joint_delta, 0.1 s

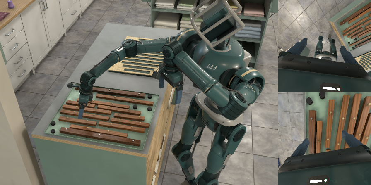R joints 83 36 -94 56 79 -66 49, 656 -332 116, 29 -8 -95, -43 -90 -5, 110. L joints 115 31 -75 94 -64 115 -108, 398 123 446, 0 0 -100, 0 -100 0, 110. Torso joints 481. Base. Camera 1015 972 1297, -38 -68 -63, -87 49 -1

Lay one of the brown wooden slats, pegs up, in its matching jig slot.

R502475502468509448570500
